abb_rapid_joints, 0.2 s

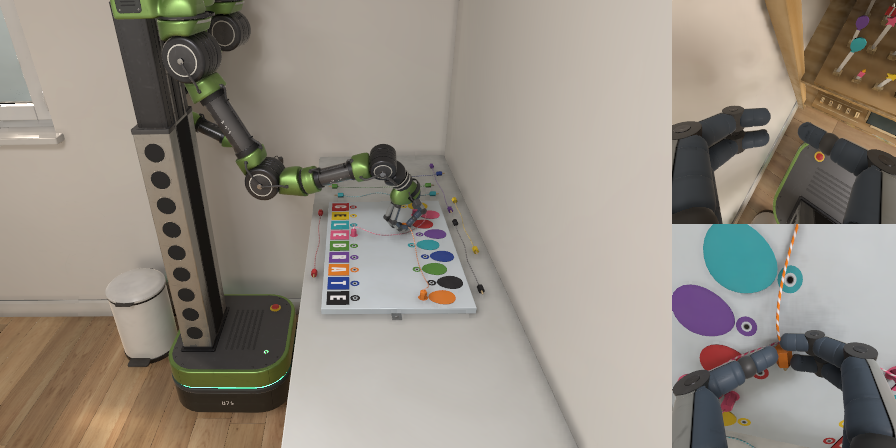R joints 10 21 87 22 -73 146, 650 -282 902, 3 0 -100, -91 -41 -3, 6, tips 0 -14 128, 12 5 131, -12 13 130. L joints -8 -57 122 20 -27 91, 214 253 783, 46 43 -78, 40 -88 -25, 25, tips 0 22 129, 12 -20 130, -12 -21 130. Torso joints 648. Base. Camera 498 -1528 1629, -4 87 -50, 100 3 -3
T_ROB_R: MoveAbsJ [10.2,20.7,87.5,22.4,-72.9,145.5], vmax, fine, tool0;
T_ROB_R: g_MoveTo 5.8;
T_ROB_R: Set_thumb [0.0,-14.0,128.5];
T_ROB_R: Set_index [11.5,5.0,131.0];
T_ROB_R: Set_middle [-11.5,12.7,130.3];
T_ROB_L: MoveAbsJ [-8.3,-56.6,121.9,19.6,-26.5,91.0], vmax, fine, tool0;
T_ROB_L: g_MoveTo 25.1;
T_ROB_L: Set_thumb [0.0,21.6,129.4];
T_ROB_L: Set_index [11.5,-20.5,130.5];
T_ROB_L: Set_middle [-11.5,-20.7,130.3];
Set_torso [647.8];
Set_base [0.0,0.0,0.0];

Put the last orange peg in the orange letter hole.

T_ROB_R: MoveAbsJ [12.5,17.5,95.2,24.7,-73.3,134.7], vmax, fine, tool0;
T_ROB_R: g_MoveTo 0.0;
T_ROB_R: Set_thumb [0.0,-11.5,127.1];
T_ROB_R: Set_index [11.5,2.6,129.3];
T_ROB_R: Set_middle [-11.5,10.8,129.2];
T_ROB_L: MoveAbsJ [-8.2,-56.6,121.9,19.7,-26.6,90.8], vmax, fine, tool0;
T_ROB_L: g_MoveTo 25.3;
T_ROB_L: Set_thumb [0.0,21.5,129.6];
T_ROB_L: Set_middle [-11.5,-20.8,130.3];
Set_base [0.0,-0.2,0.0];
